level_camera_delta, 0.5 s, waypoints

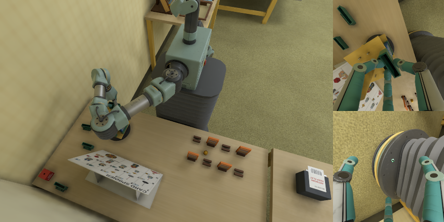R 305 1413 1030, -4 87 -49, -67 -39 -63, 142, tips 0 -82 147, 71 41 147, -71 41 147. L -331 863 594, 0 100 -1, 25 1 97, 20, tips 0 21 146, 14 -10 145, -13 -10 145. Base. Camera 1820, -1 85 53, 100 1 0

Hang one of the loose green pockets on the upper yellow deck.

R500500500m500500500 L496510495500500500486t500492497i497504498m502505498 B499500500
